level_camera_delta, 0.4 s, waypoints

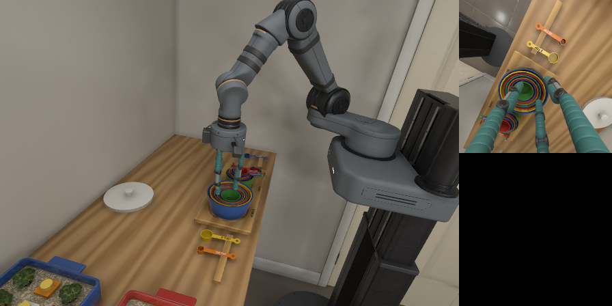R 24 460 695, 1 100 1, -51 2 -86, 55. Base. Camera 608, 4 45 89, 100 -9 0

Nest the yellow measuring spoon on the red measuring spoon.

R470556434499441500500 B500500500
